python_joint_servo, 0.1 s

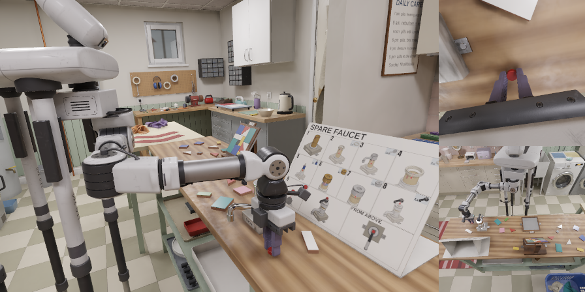R joints 84 91 -91 87 -89 89 -17, 674 -371 21, 1 0 -100, 33 -94 0, 19. Torso joints 623. Base. Camera 497 -896 439, 11 96 -26, 99 -13 -6
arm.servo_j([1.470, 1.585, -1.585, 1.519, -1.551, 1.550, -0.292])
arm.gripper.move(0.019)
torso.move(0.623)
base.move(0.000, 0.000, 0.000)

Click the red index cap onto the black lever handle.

arm.servo_j([1.470, 1.593, -1.578, 1.520, -1.544, 1.558, -0.291])
arm.gripper.move(0.000)
